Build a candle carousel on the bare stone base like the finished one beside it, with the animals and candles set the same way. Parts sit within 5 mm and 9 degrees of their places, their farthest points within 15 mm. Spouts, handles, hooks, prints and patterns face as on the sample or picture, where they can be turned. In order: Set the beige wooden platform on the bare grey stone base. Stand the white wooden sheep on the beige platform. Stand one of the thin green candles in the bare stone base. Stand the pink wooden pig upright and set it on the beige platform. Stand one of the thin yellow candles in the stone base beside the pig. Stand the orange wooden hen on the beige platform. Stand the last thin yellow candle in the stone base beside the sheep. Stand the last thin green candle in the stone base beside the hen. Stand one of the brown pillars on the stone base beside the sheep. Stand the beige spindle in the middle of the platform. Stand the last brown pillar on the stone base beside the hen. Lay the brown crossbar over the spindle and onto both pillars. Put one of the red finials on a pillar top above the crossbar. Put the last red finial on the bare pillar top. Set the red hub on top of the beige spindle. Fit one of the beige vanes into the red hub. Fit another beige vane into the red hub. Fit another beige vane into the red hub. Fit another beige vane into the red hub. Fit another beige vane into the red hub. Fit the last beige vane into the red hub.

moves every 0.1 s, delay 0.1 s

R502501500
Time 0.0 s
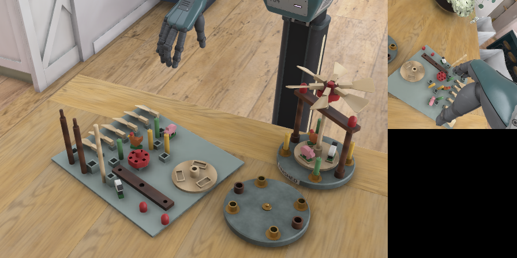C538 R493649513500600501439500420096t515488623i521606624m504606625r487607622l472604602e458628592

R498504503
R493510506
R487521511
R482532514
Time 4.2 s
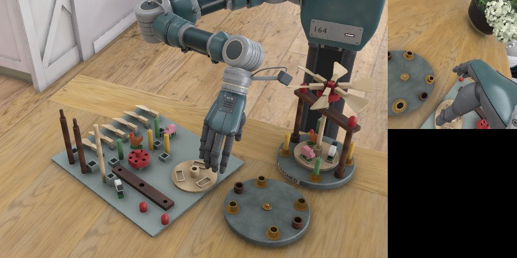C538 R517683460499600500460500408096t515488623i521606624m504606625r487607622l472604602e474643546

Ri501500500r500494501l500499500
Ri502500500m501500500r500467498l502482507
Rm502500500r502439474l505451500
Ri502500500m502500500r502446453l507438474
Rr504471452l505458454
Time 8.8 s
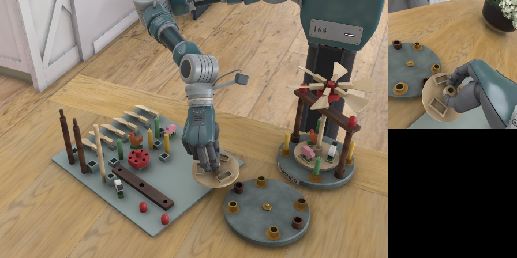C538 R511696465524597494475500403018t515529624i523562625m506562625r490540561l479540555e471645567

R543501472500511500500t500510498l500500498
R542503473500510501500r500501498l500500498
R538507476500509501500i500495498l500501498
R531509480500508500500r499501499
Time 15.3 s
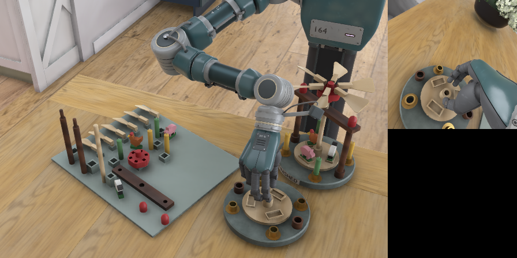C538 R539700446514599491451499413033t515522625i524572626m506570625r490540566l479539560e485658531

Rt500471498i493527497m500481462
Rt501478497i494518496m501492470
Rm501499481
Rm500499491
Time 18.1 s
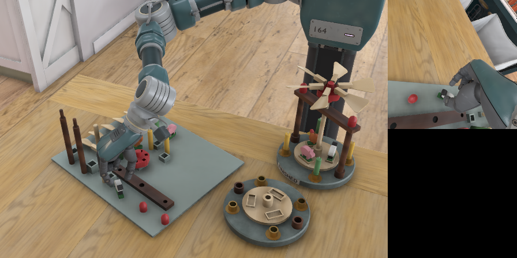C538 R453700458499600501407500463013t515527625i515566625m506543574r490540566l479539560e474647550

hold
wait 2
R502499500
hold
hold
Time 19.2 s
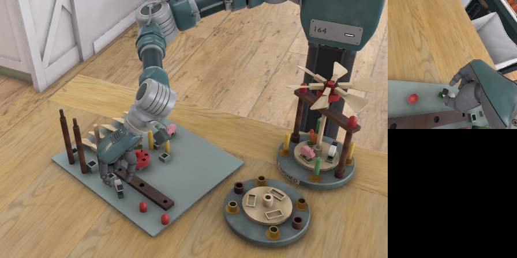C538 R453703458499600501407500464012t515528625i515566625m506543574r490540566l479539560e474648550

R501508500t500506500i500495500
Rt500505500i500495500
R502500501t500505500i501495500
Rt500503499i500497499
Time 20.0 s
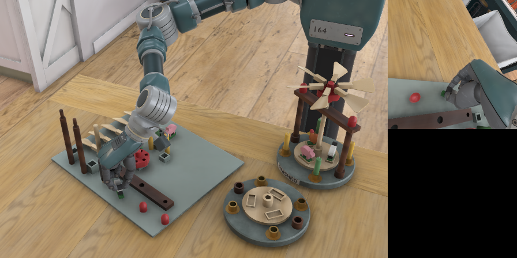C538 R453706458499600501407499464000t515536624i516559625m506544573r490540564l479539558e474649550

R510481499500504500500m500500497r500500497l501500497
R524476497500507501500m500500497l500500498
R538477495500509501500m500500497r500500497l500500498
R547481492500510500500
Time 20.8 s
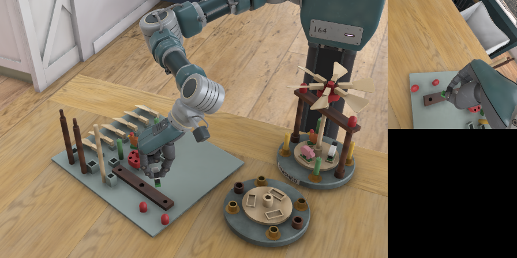C538 R478693453499600500401499486000t515537624i516559625m506544566r491541558l479540553e479647536

R553497492500511500500e517476462
R553498492500511500500e521478462
R553500492501511500500m500501499r500502499l500501499e526479461
R553502493501511500500e529480463
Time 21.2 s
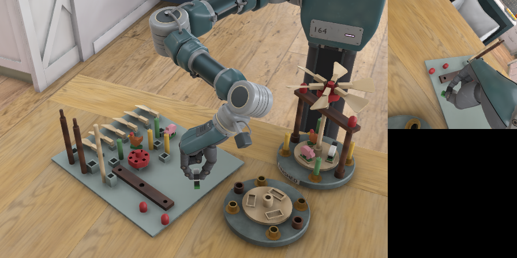C538 R501691449498600499400498503000t515537624i516559625m506544563r490541557l478541551e486639520

R552505493500511500500e532482465
R546508493500510500500e533483468
R538511494500509500500e530486474
R524511497500506500500e520492485
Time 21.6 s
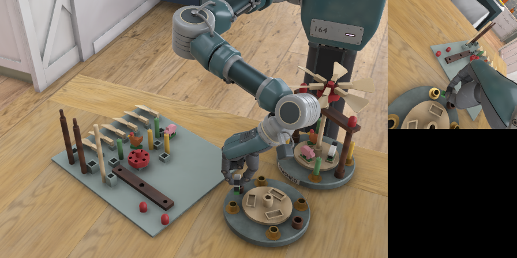C538 R523693446498600500402498519000t515537624i516559625m506545563r490543556l478542551e500631504

R511511499500503500500e510497493
R504508500
hold
R501499500
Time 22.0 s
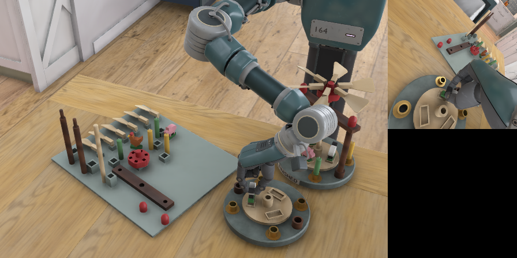C538 R529697445497600500403498525000t515537624i516559625m506545563r490543556l478542551e506630500

R501501501
hold
hold
R502502500500500501500
R502502500501500502500e506492495
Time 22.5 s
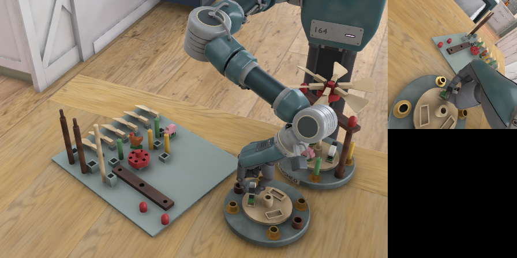C538 R529697445498600500403498525000t515537624i516559625m506545563r490543556l478542551e506630500

R502503500502500502500e508490495
R502502499502500502500e507492495
hold
hold
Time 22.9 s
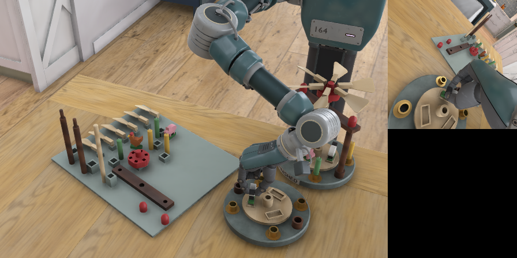C538 R530698444495600503403494525000t515537624i516559625m506545563r490543556l478542551e508627498

hold
hold
R501499503495501502500
R501499504491501503500
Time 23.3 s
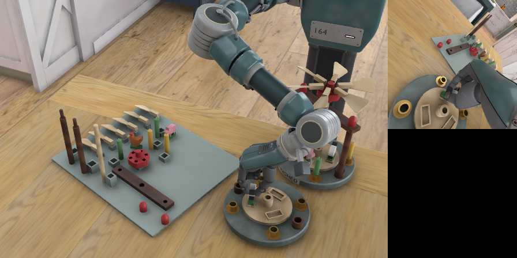C538 R529698444495600502403494525000t515537624i516559625m506545563r490543556l478542551e509627498

R500500503493500502500e499485501
R501502501
R502502500
R501503501
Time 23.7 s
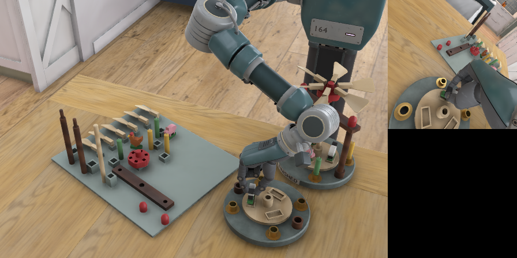C538 R529698445492599494404494526000t515537624i516559625m506545563r490543556l478542551e508624498

R500502502
R502501503501500500500
R502501501503500499500
R501502498506500499500t502513496
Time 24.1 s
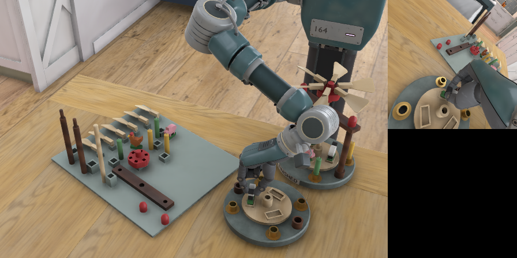C538 R529699446492600495404494526000t515537624i516559625m506545563r490543556l478542551e507624498

R500504496507500499500
R501505497505500499500
hold
R501501500
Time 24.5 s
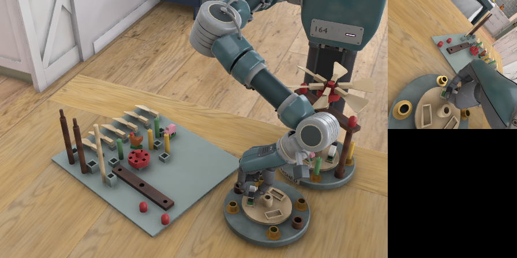C538 R529700444494600503403494525000t515536624i516558625m506545563r490543556l478542551e510625497

R501500500500500500500
hold
Rt502510497i502490497
Rt501503499i501497499
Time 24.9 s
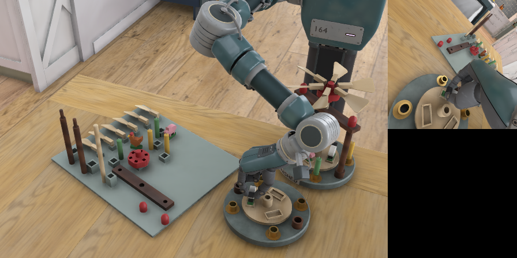C538 R529700444494600503403494525001t515536624i516558625m506545563r490543556l478542551e510626497

Rt500499500i500501500
hold
Rt499498500i499502500
Rt500498500
Rt500494500i499505500m500500502r500499501l500499501
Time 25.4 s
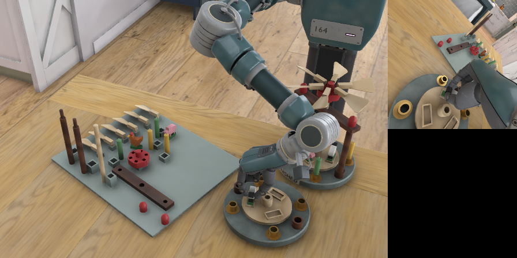C538 R529700444494600503403494525004t515534624i516561625m506545563r490543556l478542551e510626497

Rt500495500i500503500r500499502
Rm500499507r500498506l501498505
Rm500497506r500499504l501499504
Rm500499506l501499506
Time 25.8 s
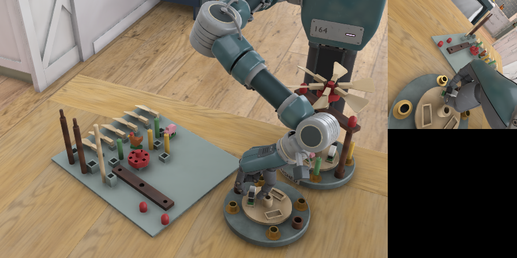C538 R529700444494600503403494525010t515529624i515564625m506544566r490541559l478540553e510626497

Rm500500505r500498503
Rr500498503l500499503
Rr500499503
Rl500500501
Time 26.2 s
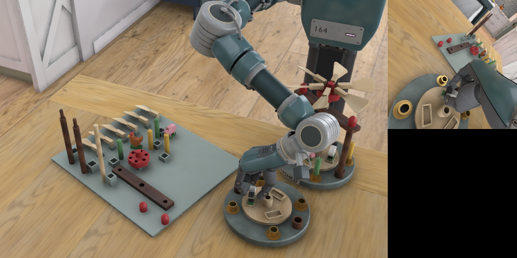C538 R529700444494600503403494525010t515529624i515564625m506543573r490539563l479539558e510626497

R501499501m500500501
R501494501r500501501
R501490500r500501501
R501488500
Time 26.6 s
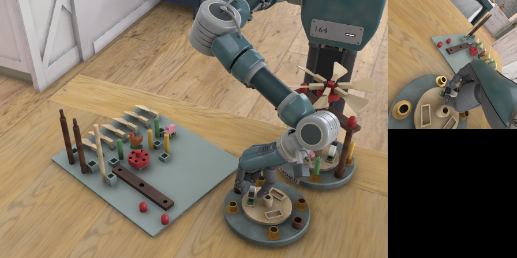C538 R529698444494600503403494525010t515529624i515564625m507543574r490540565l478539559e510625497

R501489501r500500501
R501493501
hold
hold
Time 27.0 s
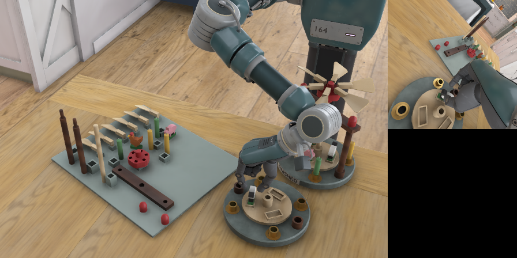C538 R529694444494600503403494525010t515529624i515564625m507543574r490540566l478539559e509622497

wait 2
Ri500501500
Rt500496501i500507501m499500504
Rt499483502i500520502m499504521
Rt500470501i502530501m498525542
Rt500466498i506530498m499548543
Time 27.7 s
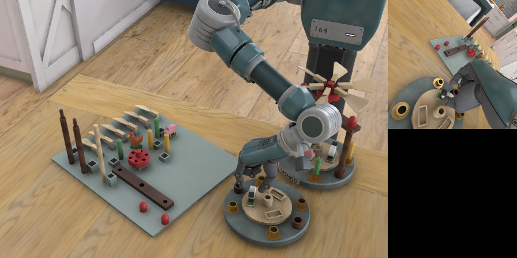C538 R529694444494600503403494525020t515523626i515573627m506543582r490540566l478539559e509622497

Rt501475496i506521496m500557526
Ri506511497m502536507
Ri503504499m502519501
Rm501506500
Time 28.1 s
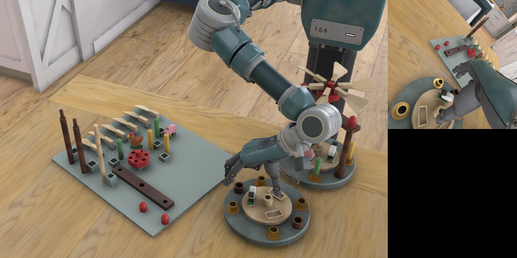C538 R529694444494600503403494525096t515489623i522605624m505600625r490540566l478539559e509622497

hold
hold
hold
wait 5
R497494506500502500500t500506502i500498501m500498500e498488502
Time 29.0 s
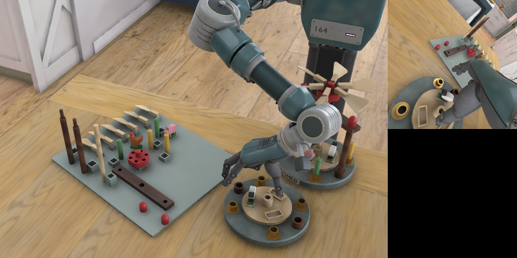C538 R529694444494600503403494525096t515488623i523606624m506606625r490540566l478539559e509622497

R491488512500505500500t500513502i500493501m500493500e494477506
R482485523500508500500t500517501i500489501m500488500e487467513
R475487532500510500500i500488500m500488500e481464520
R471491537499511499500t500510500i500489500m500488500e475471526
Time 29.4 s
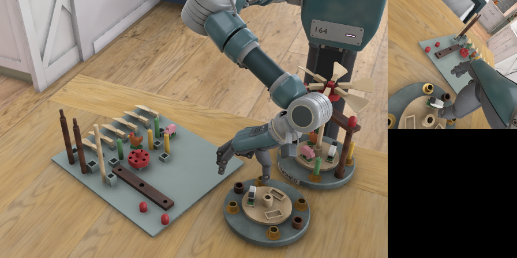C538 R523690452495600503406494534078t515503625i523596626m506596625r490540566l478539559e506614500

R469494539500511499500t499511500i500489500m500488500
R469495540500511499500t500515500i500489500m500488500
R469497540500512500500t500513500i500489500m500488500
R469498539500512500500t500510500i500489500m500488500
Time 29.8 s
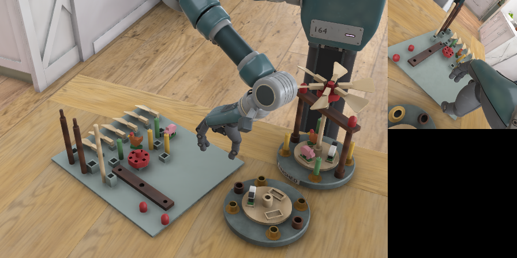C538 R510687469497600503413496549049t515517625i523581626m506581625r490540566l478539559e494606513

R469499539500511500500t500508500i500488500m500488500
R469500540500511500500t500501499i500498499m500499499
R469501539500511500500t501507498i500496499m500497499r500501498l501500498
R469502539500511499500t500501500i500497500m500497500r499500500l501500500
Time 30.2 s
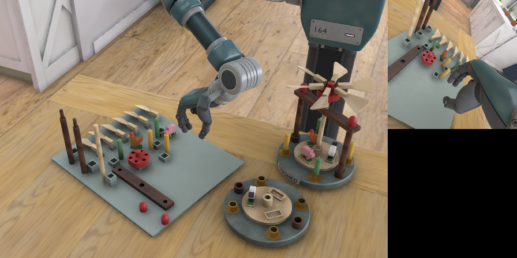C538 R496686486498600502423497564031t515525624i523571625m506571625r490540566l478539559e481606530

R470503539499512499500t500502500i500497500m500497500r499500500
R470505539499512500500t500506499i500496499m500496499r500500498l500500498
R470507539500511500500t500499500i501500500m500501500r500500501l500500501
R471509537500510500500t500503500i500498500m500498500r501500500l500500501
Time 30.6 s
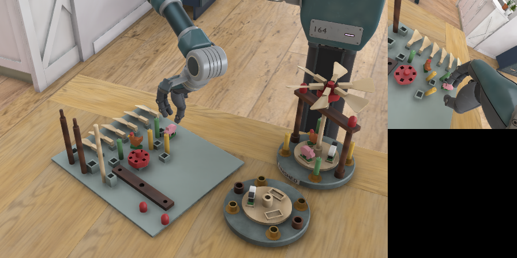C538 R482688503500600501435499576021t515530623i523567624m506567624r490540564l479539558e473608550

R475511532499510500500t499496501i500501501m500500501r500500502
R484514522500508501500t500501500i499500500m500499500r500501500
R492514512500505501500t500497501i500500501m500500501r500500501
R497509504
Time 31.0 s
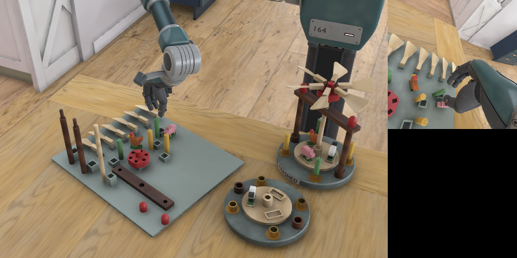C538 R473693515500600501445500584023t515529624i523567625m506567625r490541566l479539560e470614565

Ri501500500
hold
hold
R502511499500500499500
R502521499t500504500i500497500m500496500
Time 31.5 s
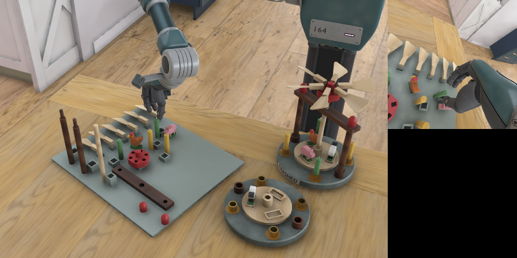C538 R472695516500600500446500584025t515526625i524567625m506567626r490540567l479539560e469615566

R502523499t500506500i500495500m500494500
R502519500t500506500i500495500m500494500
R501511500t500506500i500495500m500494500
Rt500505500i500495500m500494500
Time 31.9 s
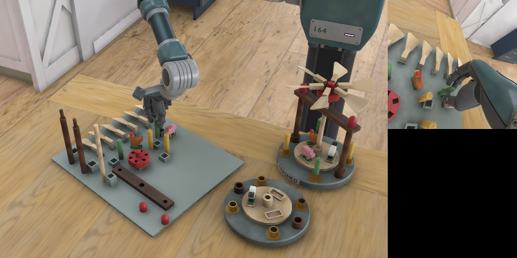C538 R472703515501600501446500584015t515531625i524563625m506561626r490540567l479539560e469617562

Rt500505500i500495500m500494500
Rt500506500i500494500
Rt500501499i500494500m500499499
Rt500504499i499498500m500497499
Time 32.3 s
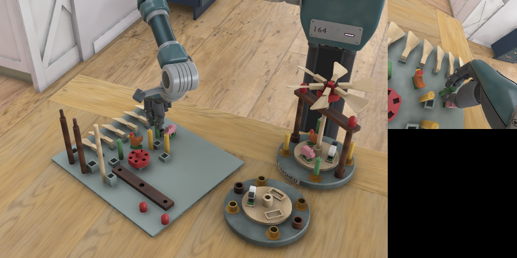C538 R472704515501600501446500584006t515535625i524557626m506556627r490540567l479539560e469618562

R501499501t500509497i499498498m500494497r500500499l500500499
R501490501t501513496i499497498m500493497r500500497l500500497
R502479500i499496498l501500497
R505467498500499500500t500511497r500500497
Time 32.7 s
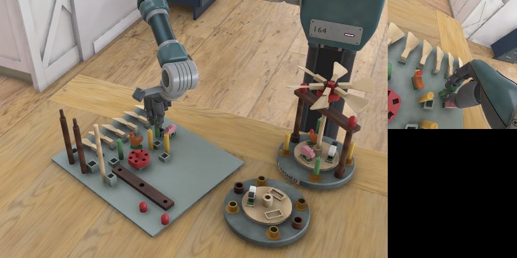C538 R472702515501600501446500584005t516536625i524556625m507556626r490540565l478539558e469617563

R510460494500498500500r500500497l501501498
R521463486500498500500r500500497l501500498
R531470478500497501500t500513496i499495498m499493497r500500497l500500498
R537478473500497501500t500514495i498494498r500500497l500500498
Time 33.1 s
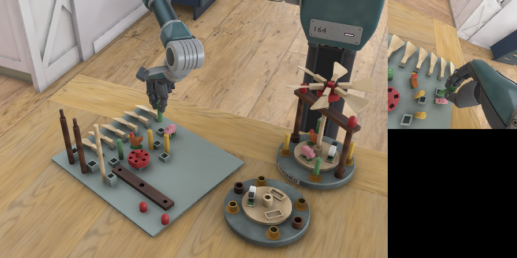C538 R477687512501600500445501583004t516536625i524556625m507556626r490540561l479540555e470612563

R540484472500498500500l500500498
R542490471500498500500m500492496r500501497l500501498e513485459
R542493470499497500500l500501498e517486457
R543496470499497500500e521484457
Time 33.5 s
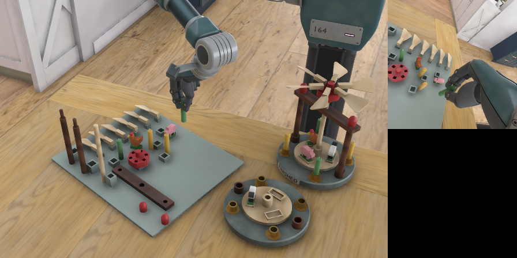C538 R493679499500600500441500581004t516537625i524556626m506556626r491540558l479540553e474607546

R543499471500497500500r499501499l500501499e525483457
R542501470500497500500e527488458
R542504470499497500500e527496460
R542507471499498500500r500502499
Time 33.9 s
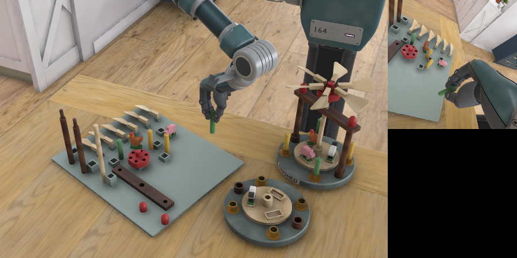C538 R511678486500600500438500578004t516537625i524556626m507556626r490541557l478541551e485601526

R541510471499498500500
R540515471499497500500
R538520473499497500500
R530525479500498500500
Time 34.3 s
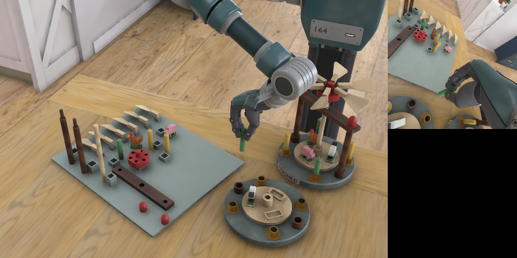C538 R529682472499600499435500576004t516537625i524556626m507556626r490543556l478541551e498604509

R521528486500498500500
R512524493499498500500
R505516498
R501508501
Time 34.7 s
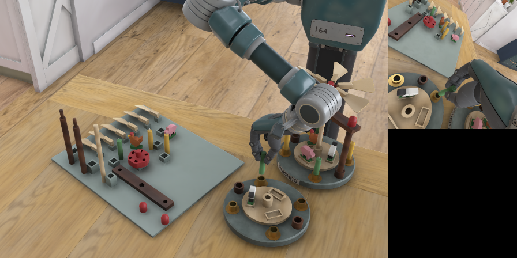C538 R538693465499600499432500574004t516537625i524556626m507556626r490543556l478541551e507612500

R501503501
hold
hold
R502502499502500500500
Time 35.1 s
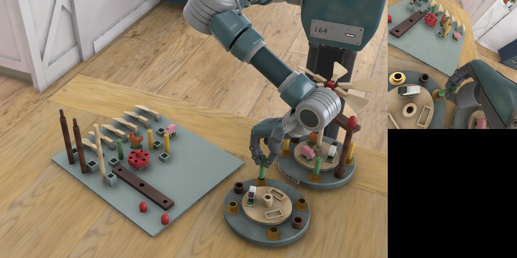C538 R538695465499600498432500574004t516537625i524556626m507556626r490543556l478541551e508613500

R502504499504500500500
R501506499503500500500
R501505500
R501505501
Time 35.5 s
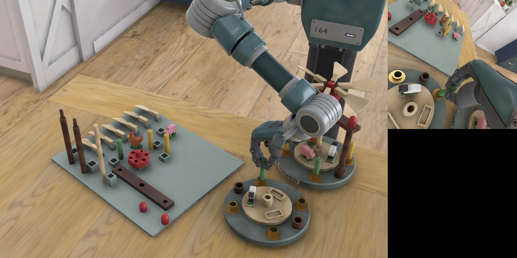C538 R538696465499600502432498574004t516537625i524556626m507556626r490543556l478541551e509614498

R501505501500500500500
R501504500
hold
hold
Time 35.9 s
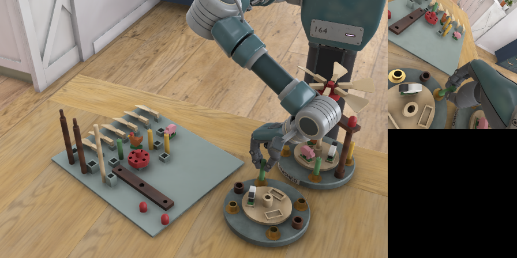C538 R538698465499600503432498574004t516537625i524556626m507556626r490543556l478541551e509615498

R501505501t500515495m499491496
R501508501499500500500t501518494i499492497m499489495
R501509501
R501509500499500500500t501518493
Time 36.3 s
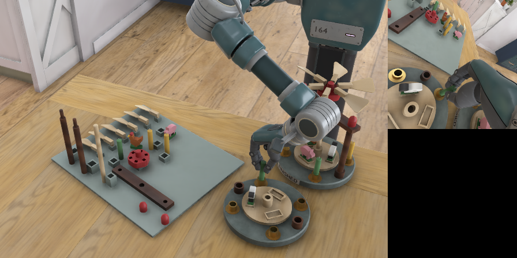C538 R538699465499600502432498574004t516537625i524556625m507556626r490543556l478541551e509616498

R501507500
hold
hold
R501502500t500509497i499496498m499494497
R501500500t500501500i500500501m500499500
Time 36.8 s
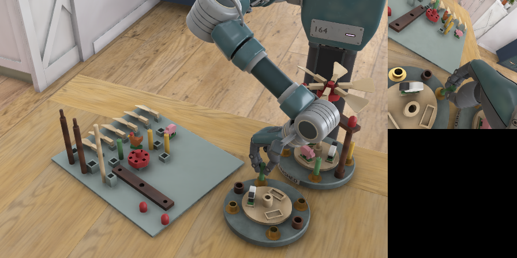C538 R538701465499600501432498574003t516537625i525556625m507556626r490543556l478541551e509617498

Rt500499500i500501500m500501500
R501499501t500499500i500502500m500502500
Rt500498499i500502499m500502499
Rt500498500i500503500m500503500
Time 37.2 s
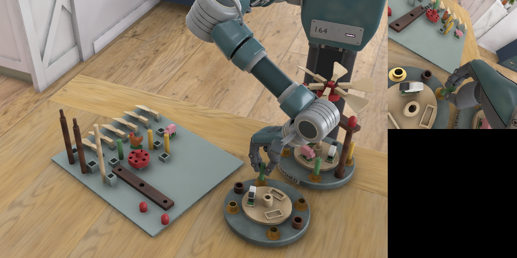C538 R538700465499600501432498573008t516535625i525558626m507558626r490543556l478541551e509617498

Rt500493500i500508500m500509500r500499504l500500502
Rt499495500i499506500m500507500l500499503
Ri499503500m499504499r500498507l501498506
R501499500m499500499
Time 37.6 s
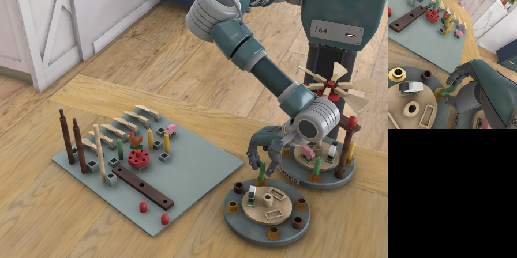C538 R538700465499600501432499574020t515529625i524565625m507565626r490542559l478541554e509617498

R501491500r500501503l500500503e500489502
R500482501t500498500i500502500m500502500r500500502l500500502
R498479504m500502500r500500502l500500502
R493481508500499500500
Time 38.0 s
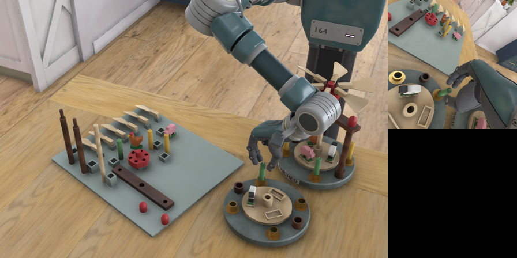C538 R538695465499600501432499573022t515528624i524565625m506566625r490541564l478540558e509613499

R483485517500498500500r500499501
R472488526500498500500r500499501
R466493531500498500500
R464496533500497500500
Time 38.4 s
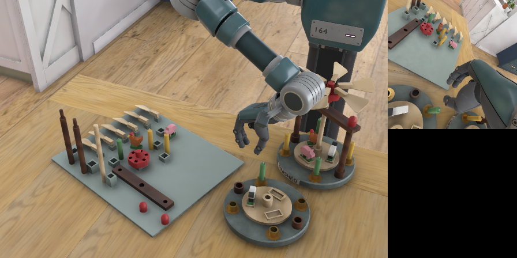C538 R529688474500600501430499572024t515527624i524566625m506567625r490540566l479540559e500608506

R464499534500497500500e469491537
R464501534500497500500e471493539
R464502534500497500500e473494542
R463503534501497500500e475498544
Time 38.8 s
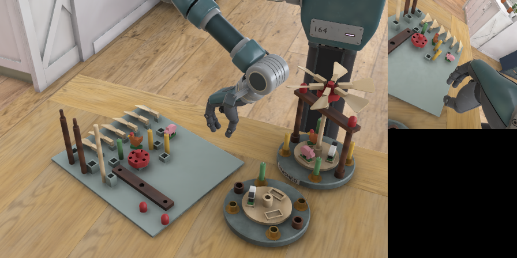C538 R512688489501600500427500568024t515527624i524566625m506567625r490540566l479540559e486605523

R464504533501497501500
R464506533500498501500
R464509533500498500500
R465511533500497500500
